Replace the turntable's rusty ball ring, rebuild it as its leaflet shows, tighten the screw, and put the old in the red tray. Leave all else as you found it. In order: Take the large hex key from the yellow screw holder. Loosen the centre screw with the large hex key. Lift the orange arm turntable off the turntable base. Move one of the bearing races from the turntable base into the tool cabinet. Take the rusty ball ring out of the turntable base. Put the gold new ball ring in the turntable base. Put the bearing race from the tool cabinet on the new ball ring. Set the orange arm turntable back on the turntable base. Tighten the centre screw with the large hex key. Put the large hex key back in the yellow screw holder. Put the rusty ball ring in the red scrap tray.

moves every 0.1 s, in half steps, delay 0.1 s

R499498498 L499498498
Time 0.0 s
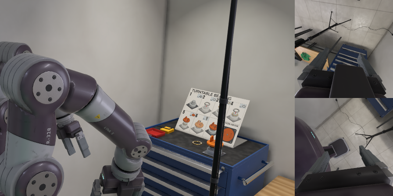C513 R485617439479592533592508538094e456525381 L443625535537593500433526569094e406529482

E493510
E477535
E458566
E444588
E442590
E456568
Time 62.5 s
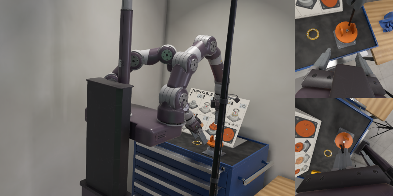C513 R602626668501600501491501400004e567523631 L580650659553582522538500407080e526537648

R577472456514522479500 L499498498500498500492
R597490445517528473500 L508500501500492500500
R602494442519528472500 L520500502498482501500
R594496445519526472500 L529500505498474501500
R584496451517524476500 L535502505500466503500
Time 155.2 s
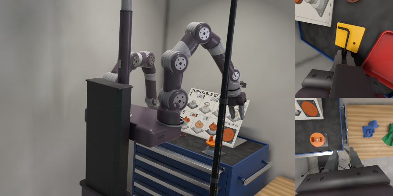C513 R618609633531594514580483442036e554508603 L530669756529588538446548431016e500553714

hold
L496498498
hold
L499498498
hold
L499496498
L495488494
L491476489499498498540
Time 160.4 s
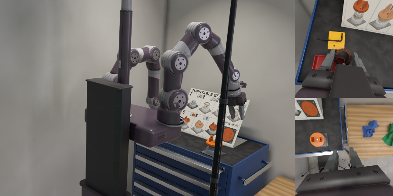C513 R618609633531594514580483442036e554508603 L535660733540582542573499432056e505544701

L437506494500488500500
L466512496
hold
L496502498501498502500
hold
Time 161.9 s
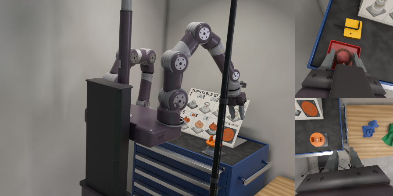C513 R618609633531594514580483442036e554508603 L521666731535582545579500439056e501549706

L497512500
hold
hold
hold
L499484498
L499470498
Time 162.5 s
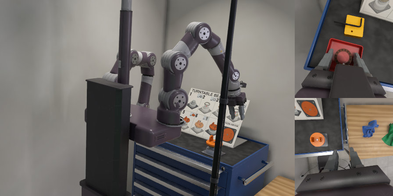C513 R618609633531594514580483442036e554508603 L520669731535582545579500439066e501552707

L498450497
L494434492
L484416480
L474408467
Re500502500 L469410461e463412453
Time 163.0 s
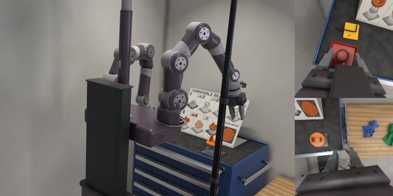C513 R619609633531594514580483442036e554508603 L519655729535582545579500439066e497538701

L470420463
L478442472
L486464483
L491482492
hold
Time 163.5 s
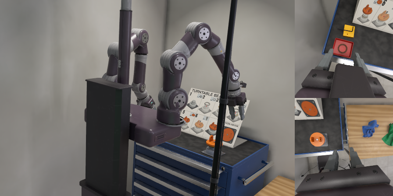C513 R618609633531594514580483442036e554508603 L513637721535582545579500439066e489521690

hold
hold
hold
L499498498
hold
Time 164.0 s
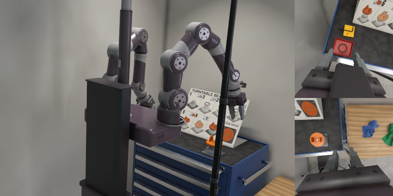C513 R618609633531594514580483442036e554508603 L512637721535582545579500439066e488520689

hold
hold
hold
hold
hold
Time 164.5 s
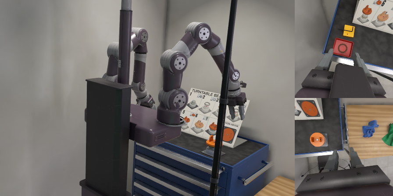C513 R618609633531594514580483442036e554508603 L513637721535582545579500439066e488520689

done
